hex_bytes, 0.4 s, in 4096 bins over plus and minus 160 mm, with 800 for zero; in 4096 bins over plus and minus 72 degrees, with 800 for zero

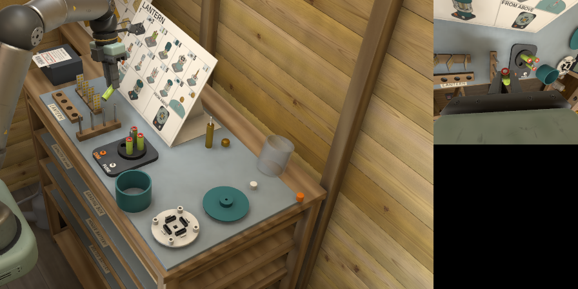R -226 926 1288, 15 95 -29, 70 -31 -65, 17. Camera 1100, 5 66 75, 100 -8 0

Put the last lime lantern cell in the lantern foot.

7639298717B995491CE8E
